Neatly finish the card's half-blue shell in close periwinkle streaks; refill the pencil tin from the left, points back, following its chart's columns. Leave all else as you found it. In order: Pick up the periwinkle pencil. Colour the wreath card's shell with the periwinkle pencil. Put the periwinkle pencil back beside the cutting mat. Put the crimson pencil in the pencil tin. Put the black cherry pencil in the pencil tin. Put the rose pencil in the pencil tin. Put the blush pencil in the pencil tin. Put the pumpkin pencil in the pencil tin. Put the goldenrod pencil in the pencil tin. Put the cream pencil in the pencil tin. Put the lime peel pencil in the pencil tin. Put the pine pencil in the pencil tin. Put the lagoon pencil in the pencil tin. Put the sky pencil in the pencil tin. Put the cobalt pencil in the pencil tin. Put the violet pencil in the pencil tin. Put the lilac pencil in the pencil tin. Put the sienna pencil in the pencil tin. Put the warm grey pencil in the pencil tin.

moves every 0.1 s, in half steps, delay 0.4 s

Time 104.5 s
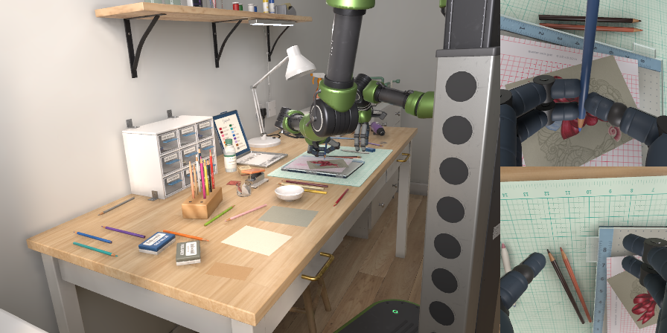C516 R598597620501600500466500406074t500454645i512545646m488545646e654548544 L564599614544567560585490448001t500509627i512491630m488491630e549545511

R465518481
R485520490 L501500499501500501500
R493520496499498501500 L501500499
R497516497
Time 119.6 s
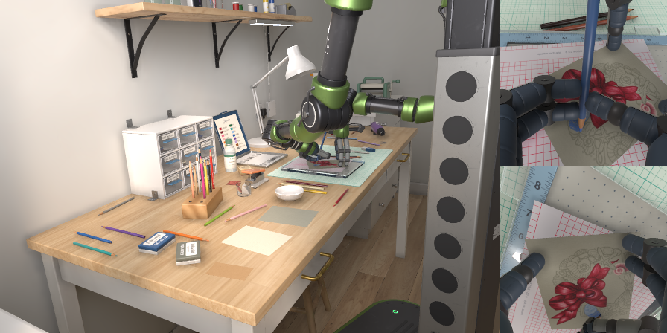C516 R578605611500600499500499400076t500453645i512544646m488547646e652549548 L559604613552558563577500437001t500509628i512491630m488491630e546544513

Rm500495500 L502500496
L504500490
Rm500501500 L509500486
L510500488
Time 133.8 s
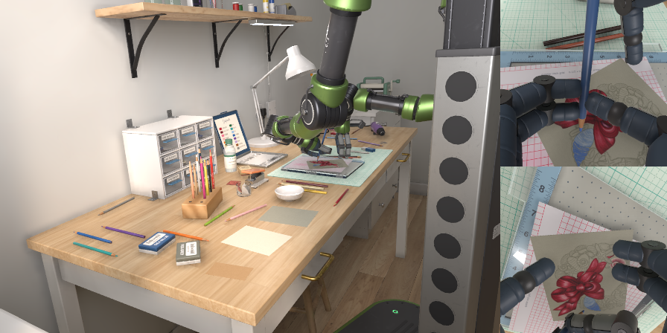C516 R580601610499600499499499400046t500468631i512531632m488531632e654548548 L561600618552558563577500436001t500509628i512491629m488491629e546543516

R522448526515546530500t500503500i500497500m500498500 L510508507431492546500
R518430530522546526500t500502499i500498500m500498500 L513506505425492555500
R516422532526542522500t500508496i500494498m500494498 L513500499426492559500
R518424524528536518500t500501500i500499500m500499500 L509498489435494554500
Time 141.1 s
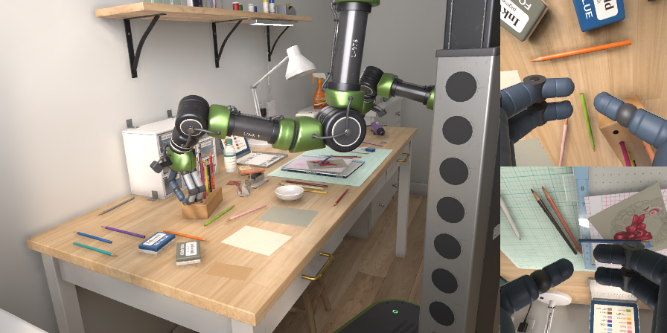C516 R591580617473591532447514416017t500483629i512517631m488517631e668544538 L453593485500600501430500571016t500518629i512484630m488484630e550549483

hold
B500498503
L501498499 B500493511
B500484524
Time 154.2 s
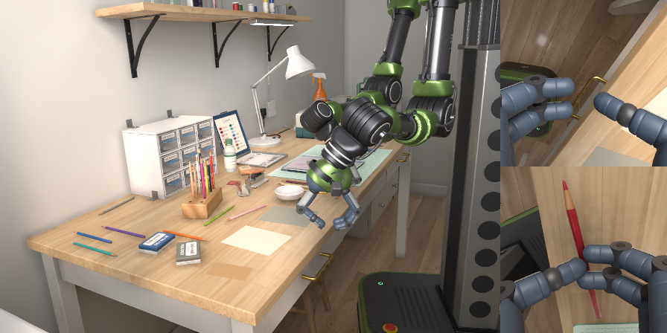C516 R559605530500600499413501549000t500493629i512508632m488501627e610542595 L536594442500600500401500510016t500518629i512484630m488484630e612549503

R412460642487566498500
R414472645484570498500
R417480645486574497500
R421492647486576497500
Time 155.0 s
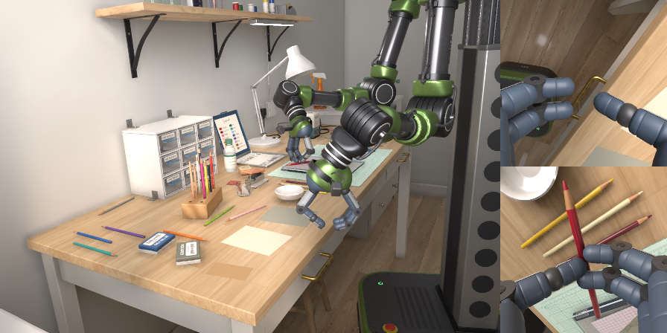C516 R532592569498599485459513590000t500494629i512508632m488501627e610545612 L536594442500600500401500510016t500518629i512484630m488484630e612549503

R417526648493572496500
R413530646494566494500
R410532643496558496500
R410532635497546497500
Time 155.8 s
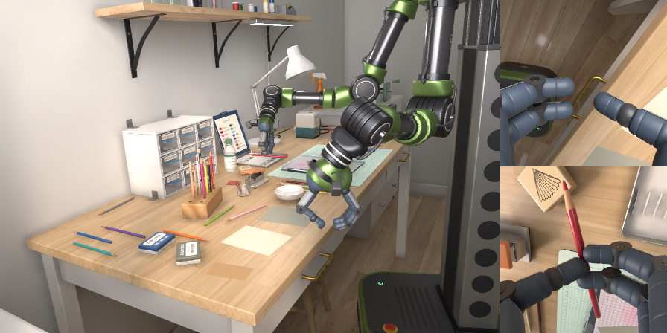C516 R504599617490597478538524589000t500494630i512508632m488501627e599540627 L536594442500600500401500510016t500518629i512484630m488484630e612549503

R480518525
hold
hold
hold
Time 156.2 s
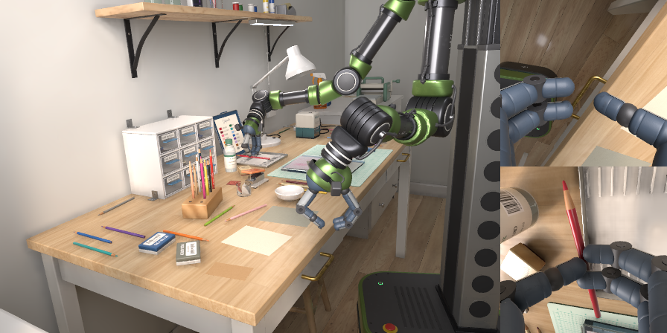C516 R492604633488597478549525583000t500494630i512508632m488501627e586532634 L536594442500600500401500510016t500518629i512484630m488484630e612549503

hold
R504500499499506496500
R504502499497512494500
R506504497496518493500t500512493i500482487
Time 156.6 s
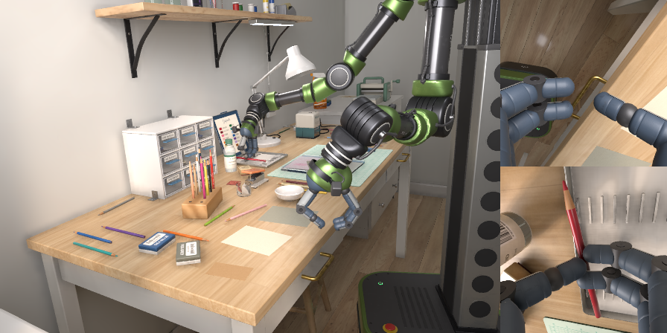C516 R490606635487597479549524584000t500494630i512508632m488501627e584530635 L536594442500600500401500510016t500518629i512484630m488484630e612549503

R504506496496518493500
R504510496
R503514497
R503518500499502499500t500507495i500497500m500498500
R503518500t500506496m500498500
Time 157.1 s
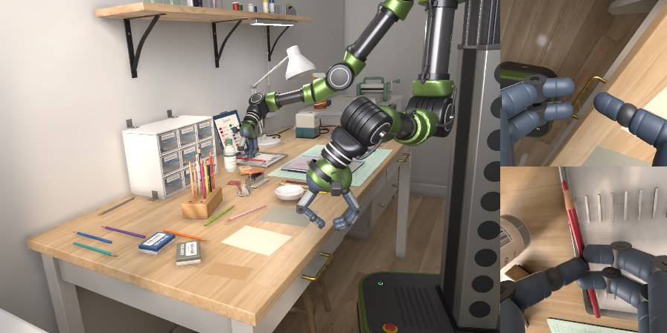C516 R490606635489597478555524580000t500493630i512508632m488501628e585531634 L536594442500600500401500510016t500518629i512484630m488484630e612549503

R501514501m500498500
R501510501t500504497i500498500m500499500
Ri500499500
R503502500t500503497m500499500
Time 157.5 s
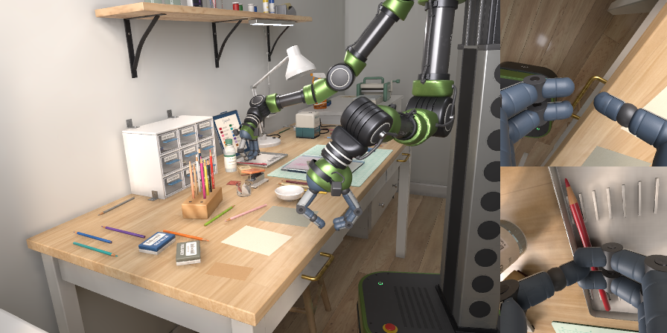C516 R491609634490597478559524577000t500496629i512501628m488501628e584530635 L536594442500600500401500510016t500518629i512484630m488484630e612549503

R503502500t500500499i500502501m500502501
Rt500494500i500508502m500508502
Rt500490500i500512502m500512502
Ri500512502
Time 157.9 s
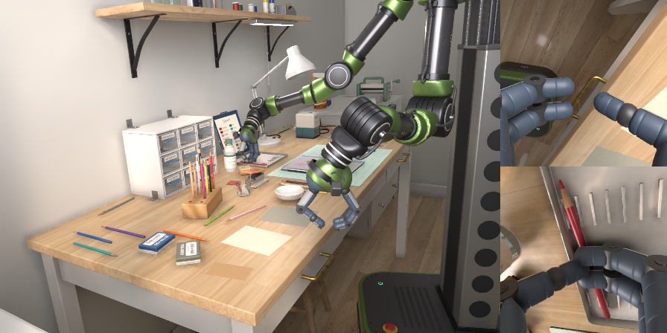C516 R490611635490597478559524577000t500496629i512502629m488502629e583530635 L536594442500600500401500510016t500518629i512484630m488484630e612549503

Ri500510501m500510502
Ri500507501m500508502
Ri500502500
Rt500499500i500499500m500506503
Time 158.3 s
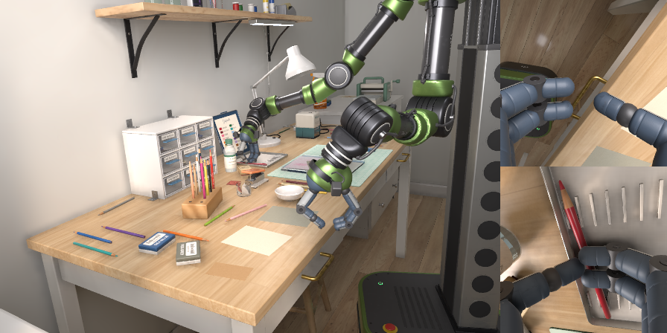C516 R490611635490597478559524577003t500488629i512509629m488508629e583529635 L536594442500600500401500510016t500518629i512484630m488484630e612549503

hold
hold
R504492499503500500500m500505503
R507484499504498499500m500501502
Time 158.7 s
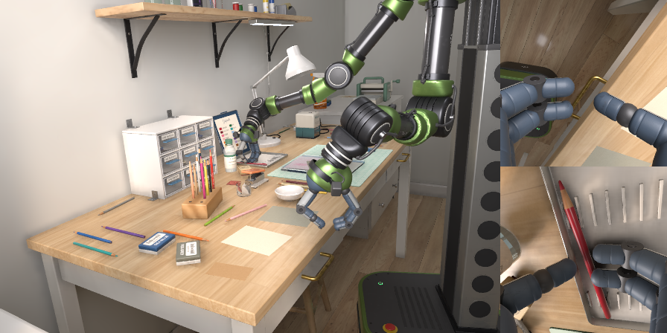C516 R490611635490597478559524577013t500485629i512516630m488514629e583529635 L536594442500600500401500510016t500518629i512484630m488484630e612549503

R514478495514490495500m500497500
R520478492526484489500t500495501i500505501m500501499
R522480485531482487500t500490500i500509500m500506498
R517480481533484488500m500507499
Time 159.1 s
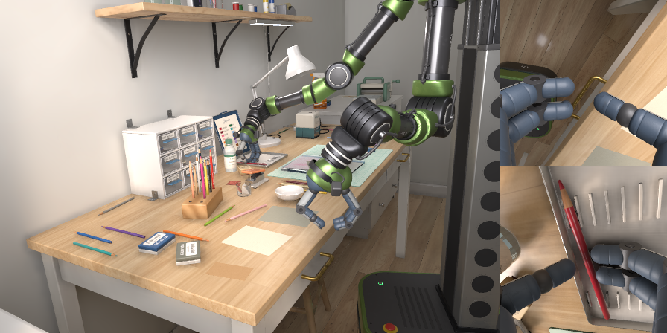C516 R491610635491597479559523577015t500485629i512515630m488519632e584530634 L536594442500600500401500510016t500518629i512484630m488484630e612549503

R512490480524488491500t500495500
R507504485
hold
R501506499503500500500
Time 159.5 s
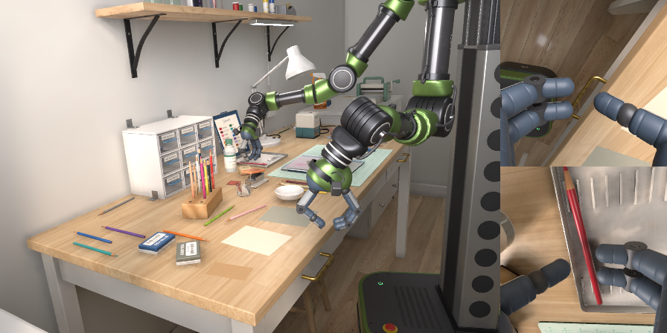C516 R494607633498600493553507585028t500477629i512522630m488522630e586533630 L536594442500600500401500510016t500518629i512484630m488484630e612549503

hold
R503500500
hold
hold
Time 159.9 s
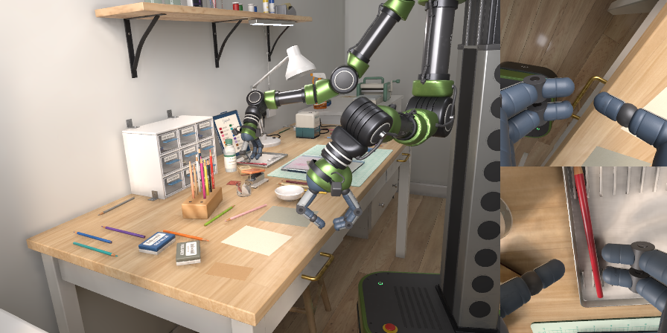C516 R494608631500600500550500586032t500475629i512524630m488524631e586533628 L536594442500600500401500510016t500518629i512484630m488484630e612549503

R501504499
R501512499
R501518499
R503518500500498500500
R501514501
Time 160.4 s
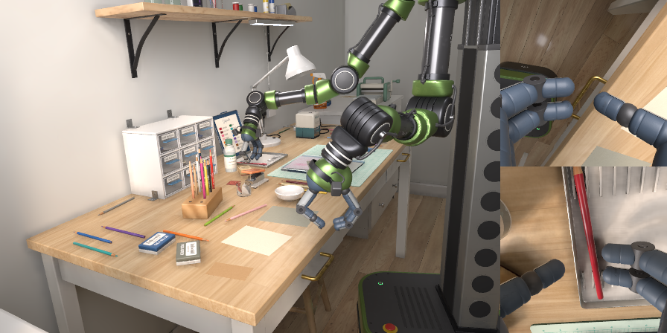C516 R495608631500600500551500586032t500475629i512524630m488524631e586533628 L536594442500600500401500510016t500518629i512484630m488484630e612549503

R501512501
hold
R503504500
R501500499
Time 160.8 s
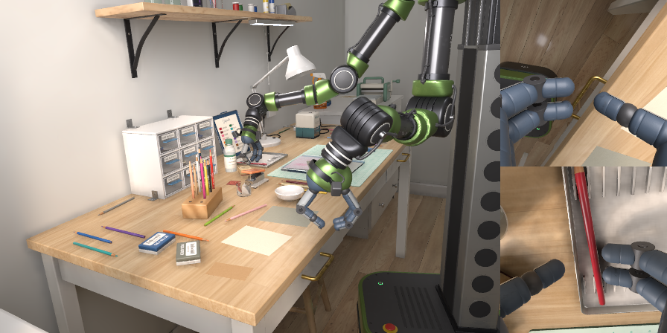C516 R495611631500600500550500587032t500475629i512524630m488524631e585532628 L536594442500600500401500510016t500518629i512484630m488484630e612549503

R500498497
R499498496
R497496494
R499494493
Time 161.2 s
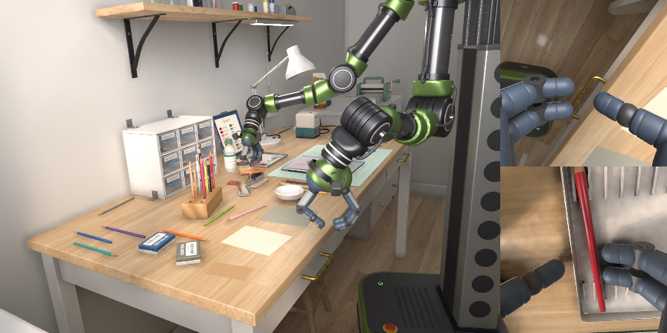C516 R494612631500600500550500587032t500475629i512524630m488524631e584532628 L536594442500600500401500510016t500518629i512484630m488484630e612549503

R499494493
R499494493
R499496496
hold
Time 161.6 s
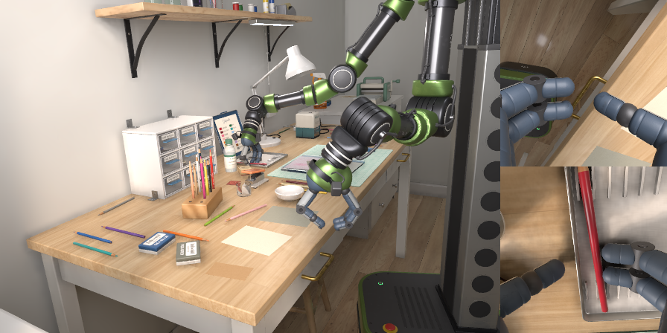C516 R494612630500600500550500587032t500475629i512524630m488524631e584532628 L536594442500600500401500510016t500518629i512484630m488484630e612549503

R500496500
R501494501
R503488503
R506478503
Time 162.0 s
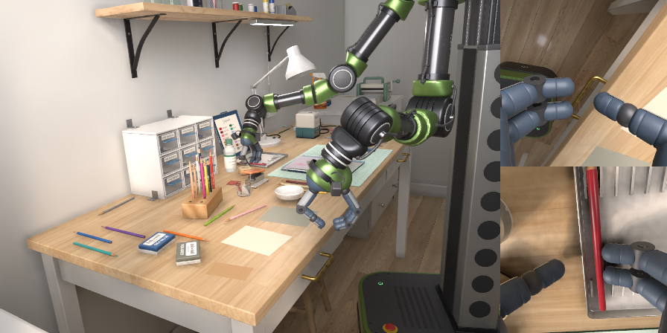C516 R493611629500600500550500587032t500475629i512524630m488524631e584532628 L536594442500600500401500510016t500518629i512484630m488484630e612549503

R504470502
R504474502
hold
hold
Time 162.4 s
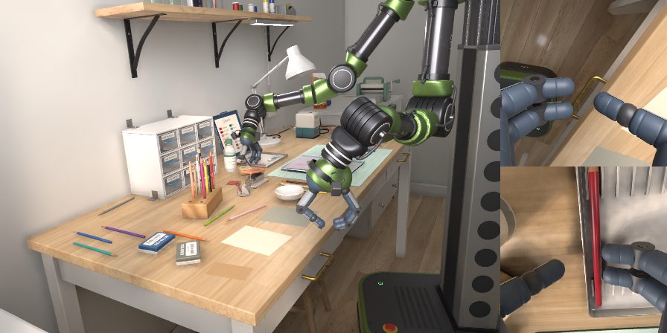C516 R493610629500600500550500587032t500475629i512524630m488524631e584532628 L536594442500600500401500510016t500518629i512484630m488484630e612549503

hold
R504490496t500504500i500496500m500496500
R513480488t500505500i500495500m500495500
R533468465t500505500m500495500
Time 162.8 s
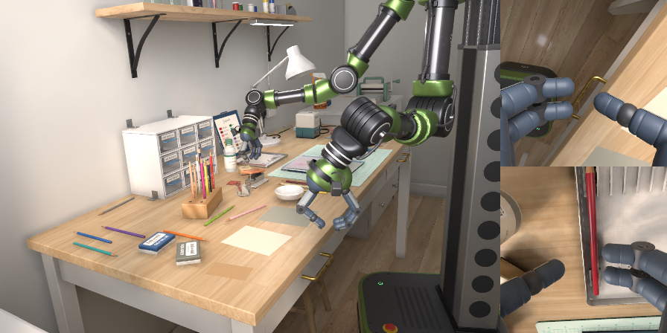C516 R494607629500600500550500587032t500475629i512524630m488524631e585533627 L536594442500600500401500510016t500518629i512484630m488484630e612549503

R558462442t500502500i500498500m500498500
R581462412t500504498i500497499m500497499
R599468389t500502500i500497500m500497500
R607480371497502500500t500504498i500497499m500497499
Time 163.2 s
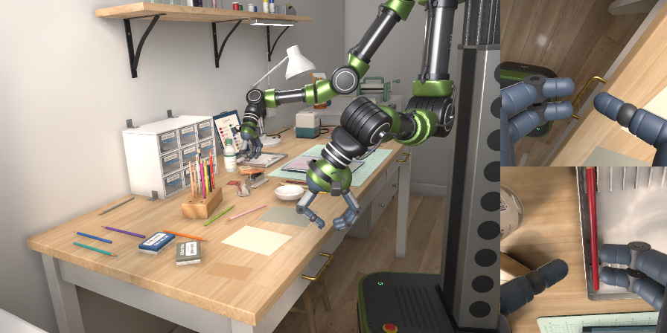C516 R495604627500600500550500587023t500479629i512520630m488520631e588535626 L536594442500600500401500510016t500518629i512484630m488484630e612549503

R608492361t500500501i500499501m500499501
R601504354
R597510353
R590514357
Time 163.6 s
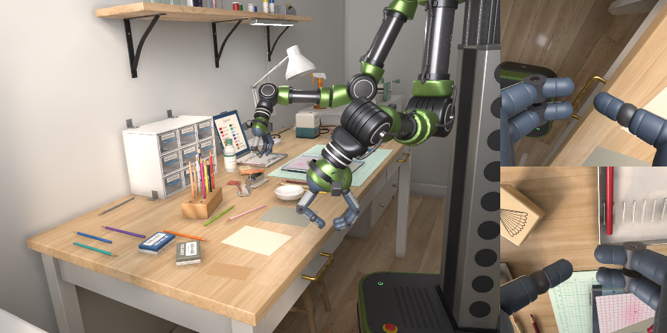C516 R510599611500600500550500587017t500483629i512517630m488517630e605543619 L536594442500600500401500510016t500518629i512484630m488484630e612549503

R585516366500500500500
R576516386
R565516408
R544518439
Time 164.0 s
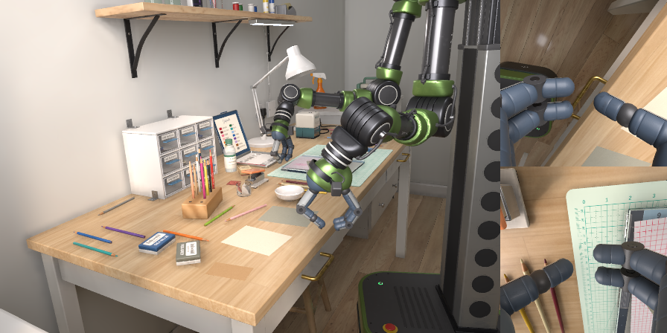C516 R526600587500600500551500586017t500482629i512517631m488517631e621548614 L536594442500600500401500510016t500518629i512484630m488484630e612549503

R528520465
R513514485
hold
hold
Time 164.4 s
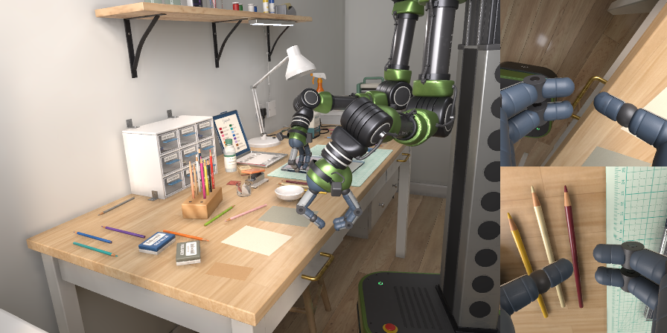C516 R537603570500600500551500586017t500482629i512517631m488517631e628549613 L536594442500600500401500510016t500518629i512484630m488484630e612549503

hold
hold
hold
R503498503
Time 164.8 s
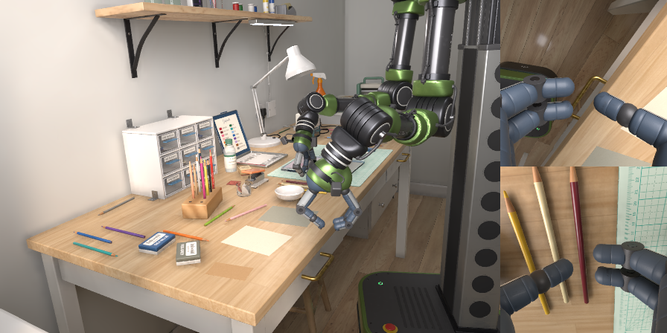C516 R539605568500600500551500586017t500482629i512517631m488517631e629549613 L536594442500600500401500510016t500518629i512484630m488484630e612549503

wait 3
R503512500
R506522497
R506532497501498499500
R506532497
R504528499
R503520500
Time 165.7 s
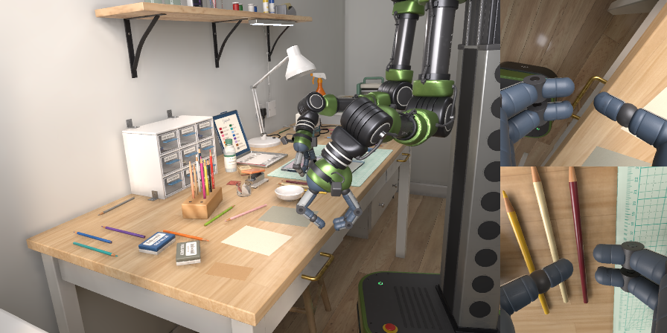C516 R539606568500600500551500586017t500482629i512517631m488517631e629549613 L536594442500600500401500510016t500518629i512484630m488484630e612549502

R503512500
R501506501
hold
hold
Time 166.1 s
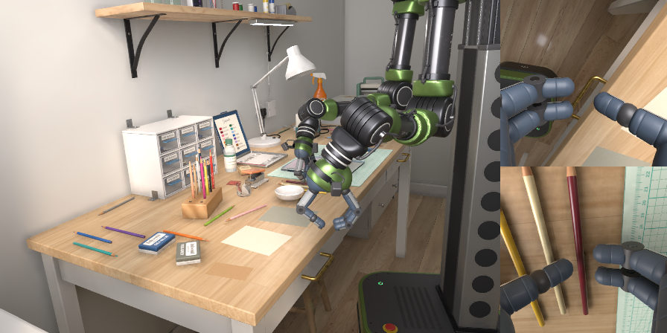C516 R539611567501600501550499587017t500482629i512517631m488517631e628549613 L536594442500600500401500510016t500518629i512484630m488484630e612549503

R501500501
Rt500505500i500495500m500494500
hold
Rt500505500i500495500m500494500
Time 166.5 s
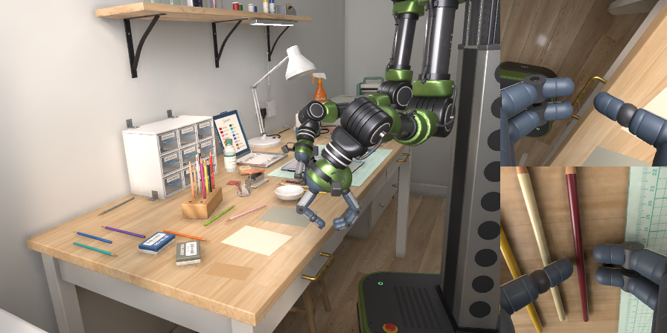C516 R539612567500600501550499587017t500482629i512517631m488517631e628549613 L536594442500600500401500510016t500518629i512484630m488484630e612549503

Rt500505500i500495500m500494499
Rt500505500i500495500m500494499
Rt500505500i500495500m500494500
Rt500505500i500495500m500496500
Rt500505496i500496497m500496497
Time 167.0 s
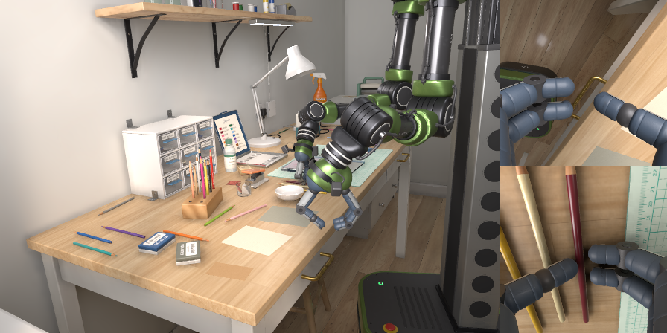C516 R539612567500600501550499587007t500487629i512512631m488511631e628549613 L536594442500600500401500510016t500518629i512484630m488484630e612549503

Rt500505496i500496496m500495496
Rt500506496i500493496m500492495
Rt500507496
R503502500t500508496i500493496
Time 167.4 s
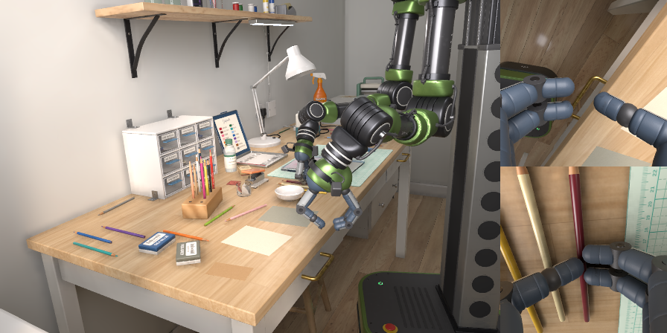C516 R539612567500600500550499587000t500492630i512508632m488507632e628549613 L536594442500600500401500510016t500518629i512484630m488484630e612549503

hold
Rt500509495i500492496m500491495
hold
Rt500510494i500491495m500490494
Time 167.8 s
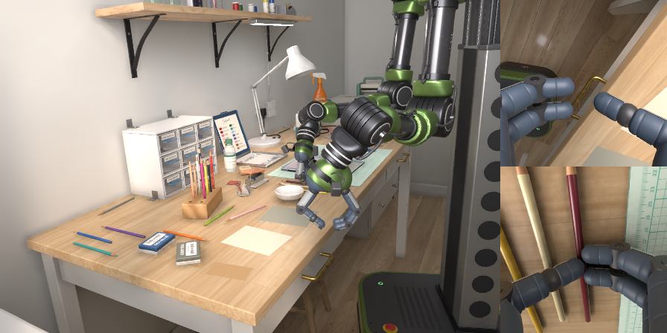C516 R539612567500600500550499587000t500492629i512507631m488507631e628549613 L536594442500600500401500510016t500518629i512484630m488484630e612549503

hold
hold
Rt500511493i500490494m500489493
hold
Rt500512492m500488492
Ri500489493
hold
Rt500513491m500487491
Rt500514491i500488492m500486491
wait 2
